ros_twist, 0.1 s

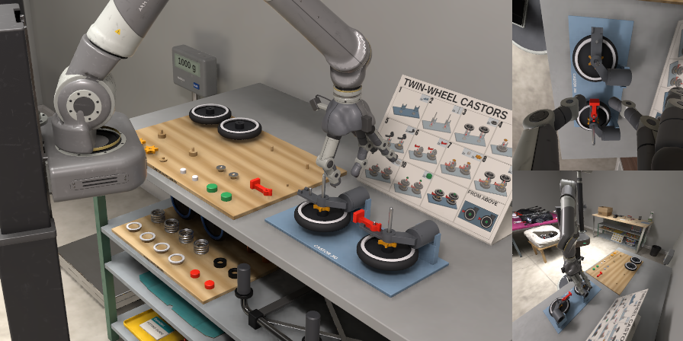R 585 -157 177, 5 2 -100, 93 35 6, 39, tips 0 -33 176, 30 120 161, 0 30 178, -30 118 163. Base. Camera -78 -1481 907, 29 85 -44, 95 -32 0

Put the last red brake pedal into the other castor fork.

twist: {linear: {x: -0.078, y: 0.216, z: -0.031}, angular: {x: 0.00, y: 0.00, z: 0.00}}
gripper: {position: 0.040}
thumb: {thumb_x: 0.000, thumb_y: 0.000, thumb_z: 0.000}
index: {index_x: 0.000, index_y: 0.000, index_z: 0.000}
middle: {middle_x: 0.000, middle_y: 0.000, middle_z: 0.000}
ring: {ring_x: 0.000, ring_y: 0.000, ring_z: 0.000}
cmd_vel: {linear: {x: 0.000, y: 0.000}, angular: {z: 0.00}}
